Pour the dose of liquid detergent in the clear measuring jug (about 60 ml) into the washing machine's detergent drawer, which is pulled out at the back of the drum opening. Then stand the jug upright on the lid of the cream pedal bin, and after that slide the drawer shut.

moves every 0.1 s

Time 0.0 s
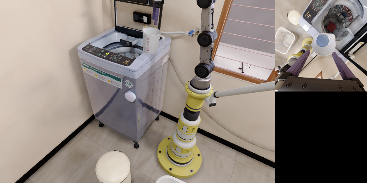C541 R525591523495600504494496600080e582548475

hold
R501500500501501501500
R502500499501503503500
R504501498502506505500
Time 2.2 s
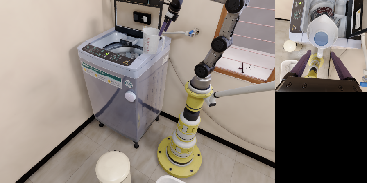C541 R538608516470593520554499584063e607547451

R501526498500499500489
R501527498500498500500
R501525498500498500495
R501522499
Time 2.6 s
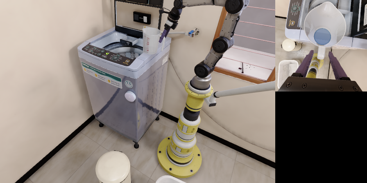C541 R539619516470593519552499586053e607547451

R500520499500500500497
R500516500
R500512500
R500506500
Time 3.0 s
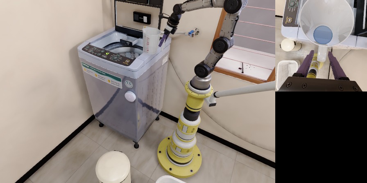C541 R539626516470593519552499586050e606547453

hold
hold
R500500500500500500460
R500500500500500500460
R500500500500500500460
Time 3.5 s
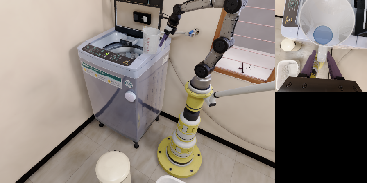C541 R539626516470593519552499586029e606547453

R500500500500500500464
hold
hold
R500499500
R500495500
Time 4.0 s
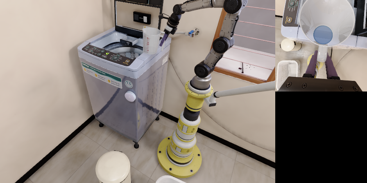C541 R539626516470594519552499586022e606547453

R500488500
R500478500
R500472500501500501500
R500476500
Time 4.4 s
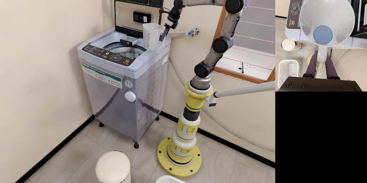C541 R539616516470594519552499586022e607547451

R500483500
R500491501
hold
hold
hold
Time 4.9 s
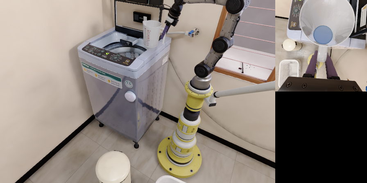C541 R539613516470594519552499586022e607547451

R497499502501498501500
R494498504503495500500
R489496507504490499500
R485495511506485499500
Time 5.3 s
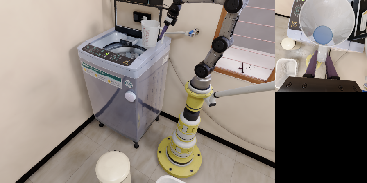C541 R536613517470593520544495590022e606547453

R480494515508481499500
R476493518509477498500
R474493519510475498500
R474493519511475498500
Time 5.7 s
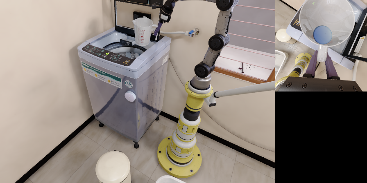C541 R526610525466592520511483598022e598546460

R474493519511475497500
R474493520511475497500
R475493519511475498500
R475493518511475498500
